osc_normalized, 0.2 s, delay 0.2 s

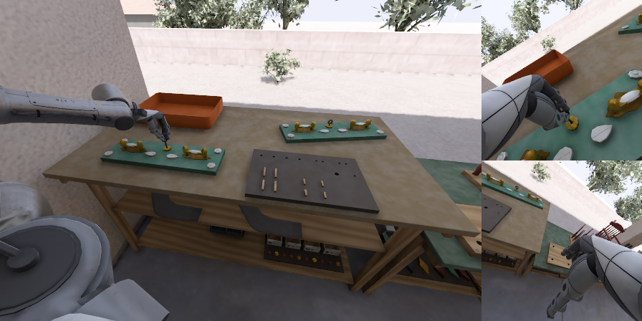R 501 -450 255, 0 0 -100, 100 0 0, 104, tips 9 -10 133, 25 112 135, 7 113 135, -11 113 131. L 545 629 75, 10 -13 -99, -96 -26 -7, 0, tips 17 -44 134, 25 -59 135, 6 -56 135, -11 -47 60. Base. Head 29 39. Camera 128 43 481, 68 38 -63, 49 -87 0

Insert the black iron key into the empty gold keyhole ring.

[0.000, -0.002, -0.001, 0.000, 0.000, 0.000, -1.00, 0.000, 0.000, 0.000, 0.000, 0.000, 0.000, 0.000, 0.000, 0.000, 0.000, 0.000, 0.000, -0.006, -0.003, -0.014, 0.000, 0.000, 0.000, 1.00, 0.000, -0.017, -0.009, 0.000, 0.000, 0.000, 0.000, 0.000, 0.000, 0.000, 0.000, 0.000, 0.000, 0.000, 0.000, 0.000, 0.000]
